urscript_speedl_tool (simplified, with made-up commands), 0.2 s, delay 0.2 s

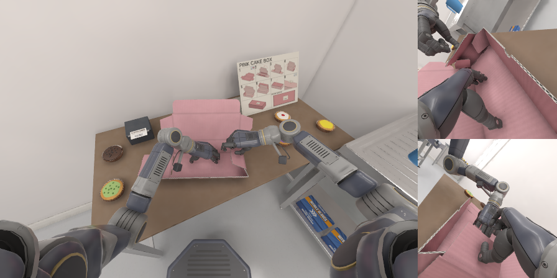R 84 522 366, -50 86 11, -87 -49 -8, 26, tips 16 19 106, 16 76 107, 6 43 75, -10 40 66, -21 39 59. L -21 616 379, 2 98 18, -100 2 -1, 96, tips 16 12 122, 21 -103 125, 4 -107 125, -13 -106 122, -28 -104 103. Base. Head 0 50. Camera 630, 0 77 64, 100 0 0

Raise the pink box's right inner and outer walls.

right: speedl(in_tool([0.014, -0.013, 0.060, 0.00, 0.00, 0.00]), a=5)
right: rq_move(184)
right: set_thumb([0.000, 0.000, 0.000])
right: set_index([0.000, 0.000, 0.000])
right: set_middle([0.000, 0.000, 0.000])
right: set_ring([0.000, 0.000, 0.000])
right: set_little([0.000, 0.000, 0.000])
left: speedl(in_tool([0.001, 0.002, -0.001, 0.00, 0.00, 0.00]), a=5)
left: rq_move(24)
left: set_thumb([0.000, 0.000, 0.000])
left: set_index([0.000, 0.000, 0.000])
left: set_middle([0.000, 0.000, 0.000])
left: set_ring([0.000, 0.000, 0.000])
left: set_little([0.000, 0.000, 0.000])
set_base([0.000, 0.000, 0.00])
set_head([0.00, 0.00])
